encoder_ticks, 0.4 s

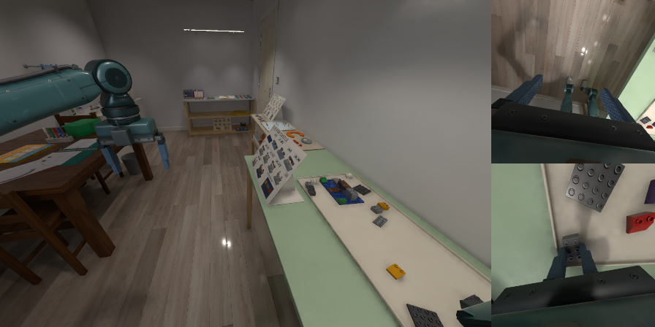R joints 70 133 -121 133 -114 48 -2, 80 -462 37, 0 1 -100, 14 -99 -1, 25. L joints 108 31 -90 74 103 -103 44, 533 184 345, 0 0 -100, 0 -100 0, 110. Torso joints 399. Base. Camera 118 -17 571, 85 -16 -51, -19 -98 0
2849,3558,669,3562,748,2596,2025,25,3279,2404,1024,2892,3215,873,2553,110,399,0,0,2048

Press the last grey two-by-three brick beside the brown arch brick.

2837,3571,694,3574,766,2604,2014,0,3279,2405,1024,2892,3215,873,2553,110,399,0,0,2048
